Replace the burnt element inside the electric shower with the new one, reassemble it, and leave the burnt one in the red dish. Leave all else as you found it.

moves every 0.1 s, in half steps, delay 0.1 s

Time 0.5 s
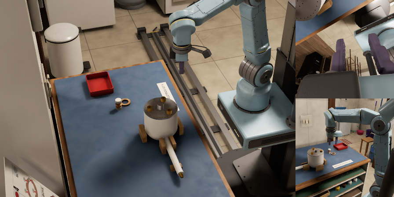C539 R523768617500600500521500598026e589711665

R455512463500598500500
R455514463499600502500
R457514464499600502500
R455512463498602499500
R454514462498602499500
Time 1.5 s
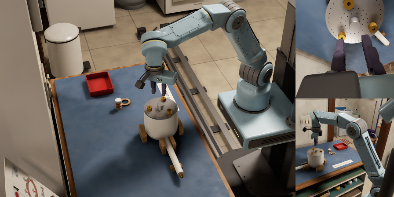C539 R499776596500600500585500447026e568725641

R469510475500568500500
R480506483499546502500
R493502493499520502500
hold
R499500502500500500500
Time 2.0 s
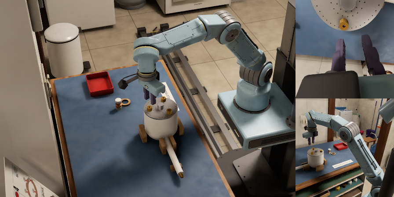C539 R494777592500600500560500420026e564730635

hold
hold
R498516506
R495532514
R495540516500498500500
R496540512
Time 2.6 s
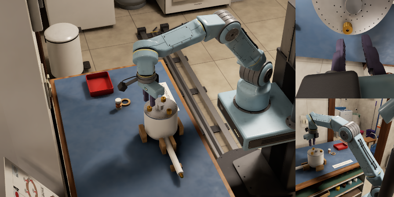C539 R493783595500600500561500420026e564729636

R498536506
R499530502500500500495
R504518498
R505510494500500500474
R504504495
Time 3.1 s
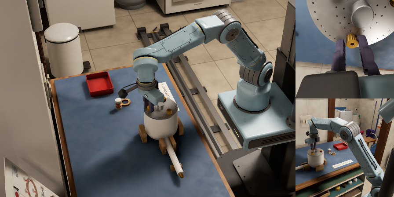C539 R494790595500600500561500421017e564730636

hold
R500502500
R498502499500492500500
R497502498500454500500
R496502495500414500500
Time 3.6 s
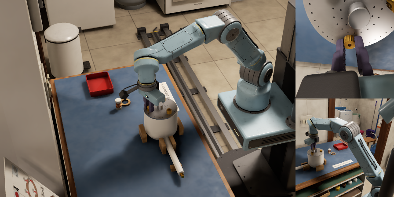C539 R494790595500600500572500430015e564730636

R496502495500396500500
R497502493500394500500
R497502493500392500500
R499502494500392500500
R500502493502392501500
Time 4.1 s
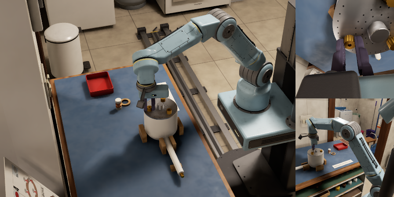C539 R493790593501600500598500521015e560730640

R502502494502390501500
R502502494500390500500
R504502495499392502500
R505502496499394502500
R506502499499392502500
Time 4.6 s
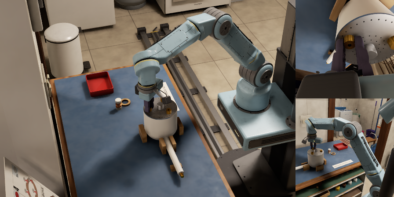C539 R495789591500600500533500594015e557730644

R506502499500394500500
R504502501500392503500
R504502501499392502500
R505502504499392502500
R505502504500392500500
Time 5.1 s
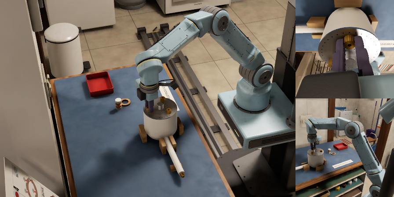C539 R496789592500600500437500578015e555729648

R502502504500394500500e485502524
R501502506499394502500
R501502506499394502500
R501502506500396500500
R498502506500396500500
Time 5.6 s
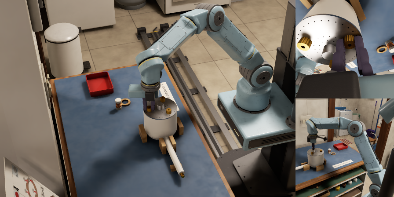C539 R497789594500600500401500489015e552730654

R496502505500396500500
R496502505500400500510
R498502503500424500500
R500502500499464502500
R498502499
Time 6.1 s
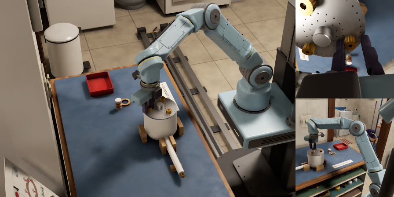C539 R496790595500600500434500425026e549731657

hold
R501500498500526500500
R508500499500566500500
R511500495500592500500
R507500493500602500500
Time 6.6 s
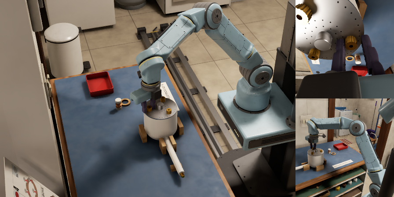C539 R498790594500600500409500459026e552729656

R501500491500602500500
R500500490500604500500e507500483
R498500489500602500500e505502484
R495500489500606500500e505504479
R495500489500608500500
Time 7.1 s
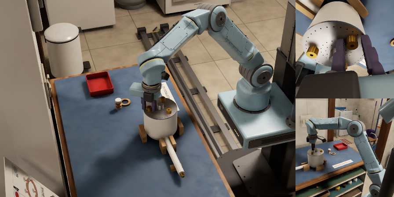C539 R498790592500600500414500552026e554729651

R491500491500608500500
R490500493500608500500
R489500495500608500500
R490500497498608499500
R487500501498608499500
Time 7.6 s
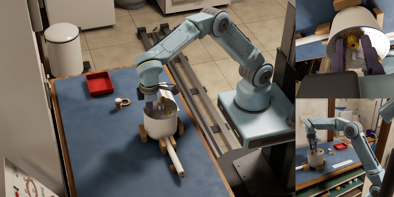C539 R495790590500600500500500600026e556730645

R488500503500608500500
R489502505500608500500
R491500509500608500500
R493498510500606500500
R496500509498606499500
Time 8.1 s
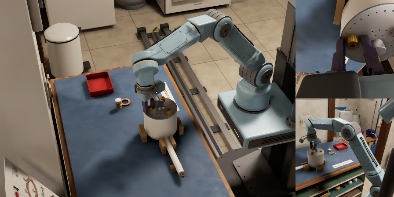C539 R492790592500600500585500553026e558731640

R495500511498610499500
R498500513500608500500
R502500511500608500500
R507500507500606500500
R509500504500596500474e516494492
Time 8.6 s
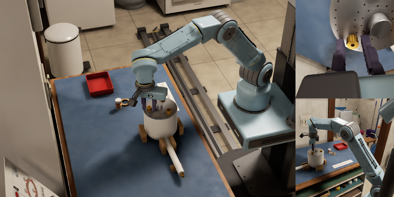C539 R492790594500600500589500455026e562730637

R509500501500558500500
R503500502500518500500
hold
hold
R500500500500500500500
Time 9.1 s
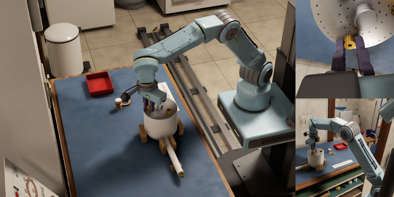C539 R493790595500600500575500434016e564730636

hold
hold
R500500497500454500500
R497500493500410500500
R497500493500394500500
R500500493500394500500
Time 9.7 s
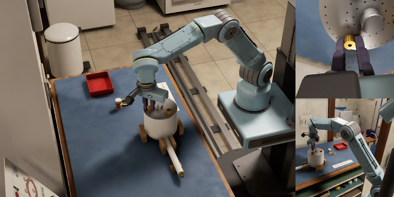C539 R493790594500600500596500471016e561730638

R500500493500392500500
R500500493500390500500
R502500494500394500500
R504500495500394500500
R505500496500392500500
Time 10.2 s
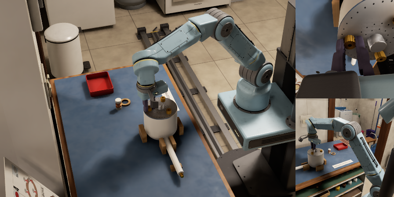C539 R494790592500600500575500566016e558730642

R505500496499392502500
R507500497499394502500
R506500499499394502500
R506500499500392500500
R504500501500394500500
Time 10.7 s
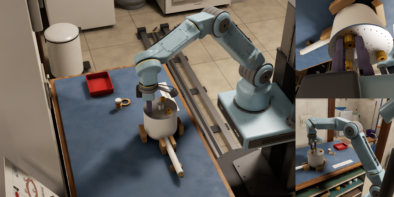C539 R496789591501600500483500599016e556730646

R505500504499394502500
R505500504499390502500e488498526
R504500505499390502500
R501500506500392500500
R501502506499398502500
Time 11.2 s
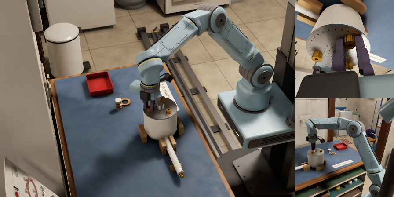C539 R497789593501600500408500538016e553730652

R499502504499398502500
R499502504500396500500
R496502505500396500500
R496502505500398500500
R495502504500398500500
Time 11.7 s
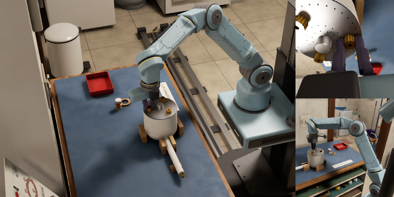C539 R497789595500600500417500444016e550730656

R496502502500400500500
R494502501500398500500
R494502501500410500510
R497502500500448500500
hold
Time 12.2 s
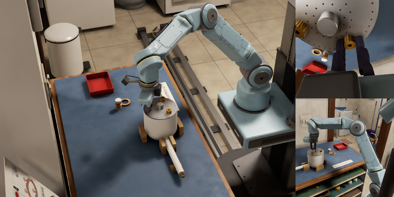C539 R495789595500600500489500401023e546732659

hold
R501500498500514500500
R506500502500552500500e506496502
R509500504500586500500
R510500503500600500500
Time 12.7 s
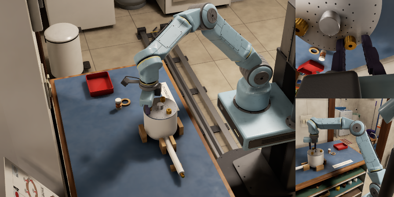C539 R496790596500600500466500406026e548731659

R511500495498600499500
R507500490500602500500
R504500491500600500500
R504500488500602500500
R503500490500602500500
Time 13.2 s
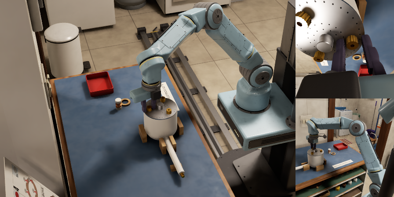C539 R498790594500600500404500473026e552729654

R501500488500602500500
R497500490500606500500
R494498491500604500500
R493498490500606500500
R491500491500606500500
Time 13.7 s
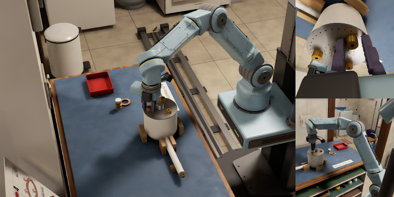C539 R497789591500600500424500565026e555729648

R489502495500606500500e502506484
R490500497500606500500e501506486
R488500499500610500500
R488500499500612500500
R488502503500610500500
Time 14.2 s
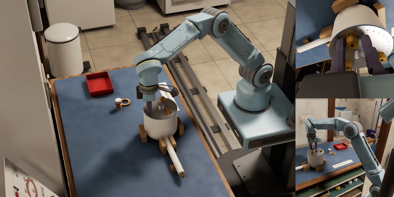C539 R494789590500600500516500599026e556731643

R490502507498612499500
R491500509498610499500
R493498510500612500500
R496500509500610500500
R497500510500608500500
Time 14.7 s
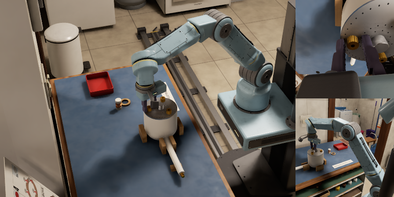C539 R492789592500600500594500535026e559731639

R499500512498606499500
R502500511498606499500
R507500510500606500500
R511500505500602500474
R509500501500570500500
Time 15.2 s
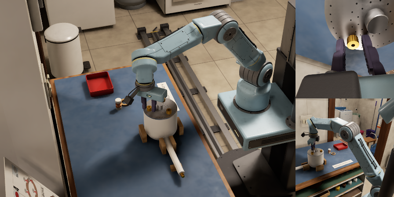C539 R493790595500600500580500440026e564730636

R504500501500528500500
hold
R500500500500500500500
hold
hold
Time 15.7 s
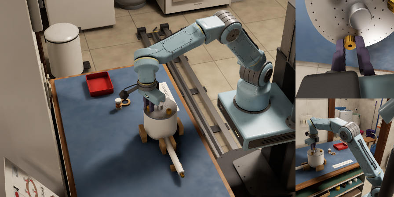C539 R494789595500600500565500424017e565730635

hold
R497500498500454500500
R496500495500410500500
R497500493500394500500
R497500493500392500500
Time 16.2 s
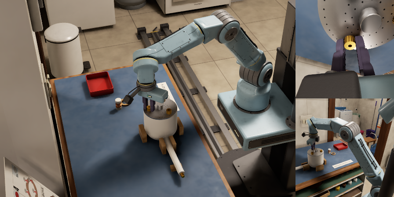C539 R493789594500600500594500467017e562730637

R500500493500392500500e480500520
R500500493500394500500
R502500494500392500500
R505500494500392500500
R506500495499394502500
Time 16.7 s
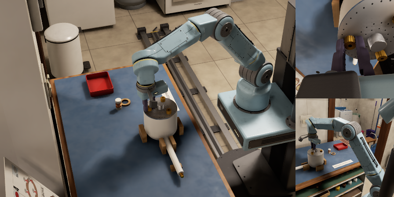C539 R493789592500600500578500563017e558730642

R506500495500392500500
R505502496502392501500
R507500497499394502500
R507500500499392502500
R506502502500394500500
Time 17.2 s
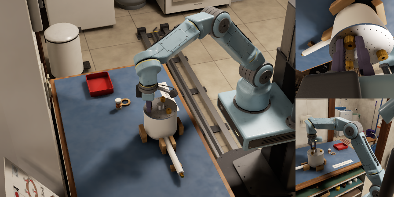C539 R495789591500600500488500599017e556730646

R506500502500392500500
R505500504499392502500
R504500505499392502500
R504500505500394500500
R501500506500396500500
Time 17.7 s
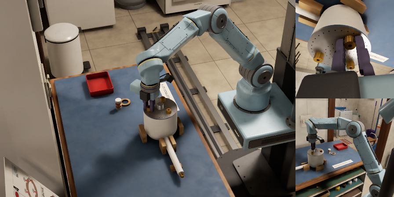C539 R497789592500600500409500541017e554730651

R501502506499398502500e485502524
R500502507499396502500
R498502506500398500500
R496502505500400500500
R495502504500398500500
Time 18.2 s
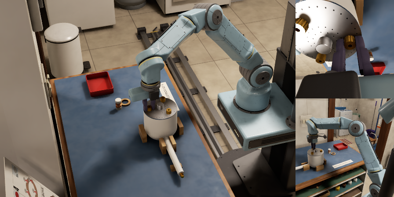C539 R497789594500600500414500448017e550730656

R495502504500398500500
R493502503500398500500
R494502501500410500510
R496502499500448500509
hold
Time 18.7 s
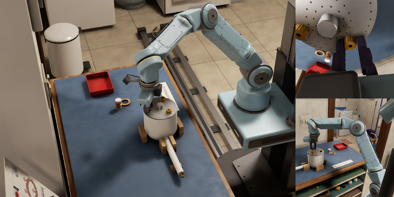C539 R496789595500600500478500402026e547732659

hold
R501500498500514500500
R506500502500552500500
R510500503499586502500
R511500498499600502500
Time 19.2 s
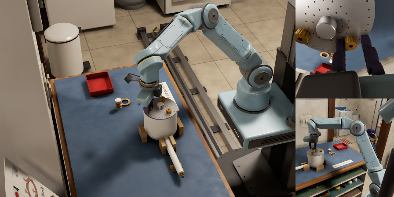C539 R497789596500600500446500416026e549731658

R509500494500602500500e513492489
R507500490500602500500
R503500490500602500500
R501500488500604500500
R500500490500606500500
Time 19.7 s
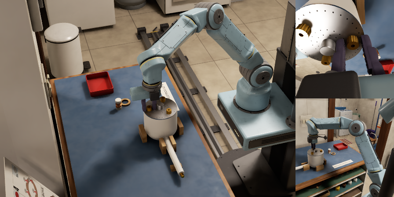C539 R498789593500600500400500497026e553729654

R498500489500606500500
R497498488500608500500
R493500490500604500500
R492500494500606500500
R489500495500608500500
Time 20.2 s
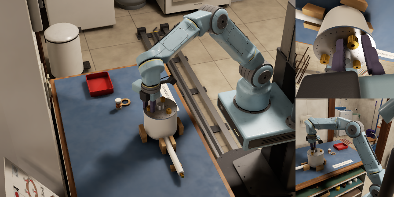C539 R497789591500600500444500583026e555730648

R489500495500606500500
R490500497500608500500
R489500502500608500500
R488500503500612500500
R489502505500612500500e503504490
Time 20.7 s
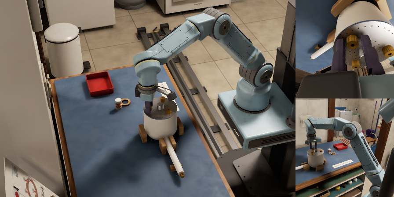C539 R494789590500600500542500591026e557731642

R491500506500610500500
R492500511498610499500
R495500511500612500500
R496500512500610500500
R500500510500606500500
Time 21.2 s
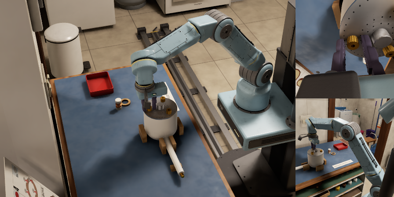C539 R492789593500600500599500510026e559731639

R502500511500608500500
R505500511500606500500
R507500507500606500500
R510500503499600502474
R510500500499566502500
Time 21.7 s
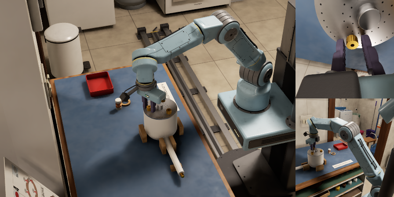C539 R493789595500600500562500422023e564730635

R504500501500524500500
hold
hold
hold
hold
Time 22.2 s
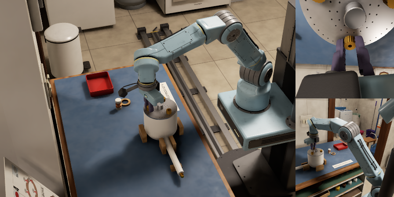C539 R494789595500600500553500415016e565730635

hold
R498500496500454500500
R496500495500410500500
R496500495500396500500
R497500493500394500500
R499500492500394500500
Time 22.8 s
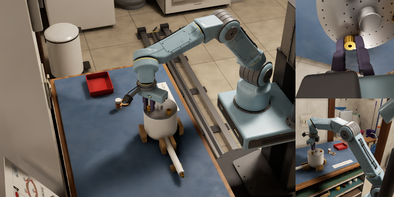C539 R493789594500600500593500463016e562730638

R500500493500392500500
R502500494500392500500
R502500494502394501500
R505500494502394501500
R505500496500392500500e485500521
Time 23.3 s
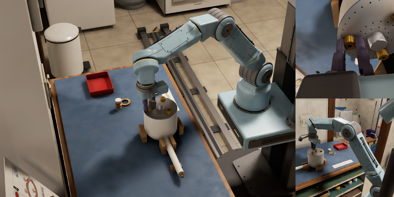C539 R493789592500600500580500560016e558730641

R505500496500392500500
R507500497500392500500
R507500497500392500500
R507500500500394500500
R507500500500394500500
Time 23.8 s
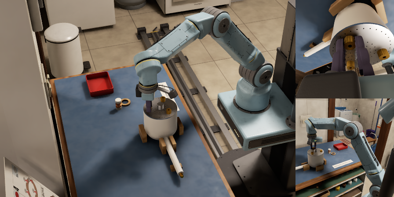C539 R495789591500600500491500600016e555730646

R506500502500394500500
R505500504500394500500
R504500505499392502500
R504500505499392502500
R501500506500394500500
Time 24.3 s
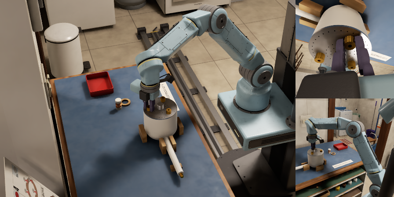C539 R497789593500600500411500545016e553729651

R501500506500394500500
R498500506500396500500
R498500506500396500500e482506522
R496500505500398500500
R495500504500396500500
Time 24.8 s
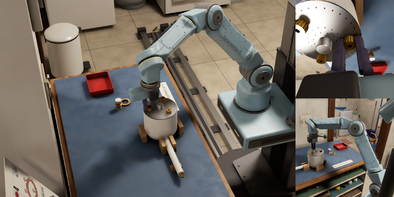C539 R497789594500600500413500450016e550731656

R495500504500398500500
R495500504500414500510
R497500500500454500500
R498500499500488500500
hold
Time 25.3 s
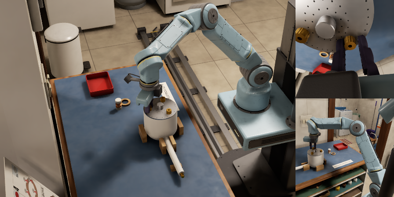C539 R496789595500600500465500406026e547732658

R502500501500516500500
R506500502499556502500
R512500501499588502500
R511500498500600500500
R507500493500600500500
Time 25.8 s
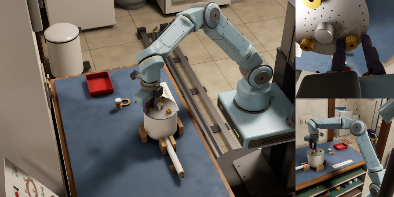C539 R497789595500600500427500432026e551730657

R504500491500602500500
R503500490498602499500
R499500487498602499500
R498500489500604500500e506502482
R495500489502606501500e506504482
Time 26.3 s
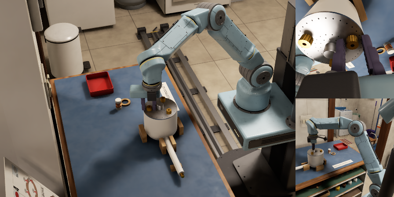C539 R498789593500600500402500522026e554729652

R493500490500608500500
R493500490500606500500
R492500494500608500500
R490500497500606500500
R488500499500606500500
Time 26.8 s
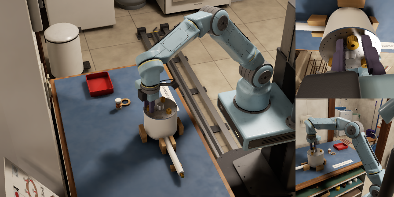C539 R496789590500600500467500594026e556730646

R488500499498606499500
R489500502498608499500
R488500506500610500500
R491500506500610500500
R493500507500612500500
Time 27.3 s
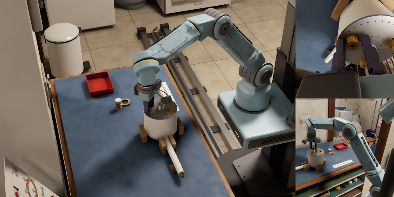C539 R493789591500600500564500577026e558731641

R493500510500608500500
R496500512500608500500
R499500512498608499500
R501500513498606499500
R502500511500606500500e514494495
